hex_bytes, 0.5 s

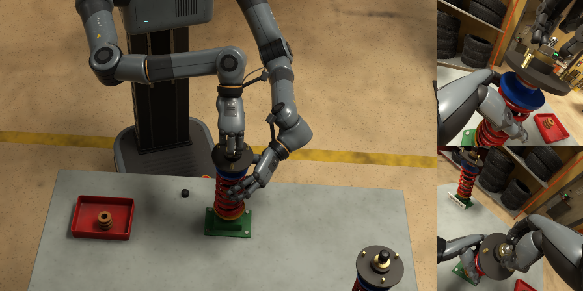R 80 1353 1141, 0 100 0, -1 0 -100, 35, tips 16 21 124, 26 73 125, 6 73 125, -13 40 66. L 80 1493 1137, -88 47 -1, 0 2 100, 96, tips 17 13 122, 29 -107 123, 6 -107 125, -13 -40 67. Base. Camera 1725, 2 77 64, 100 -3 0

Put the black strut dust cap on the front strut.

7FA8046B47FA7F24309C3800800800800800800800800800800800800800800800800800800000800800800800800800800800800800800800800800802
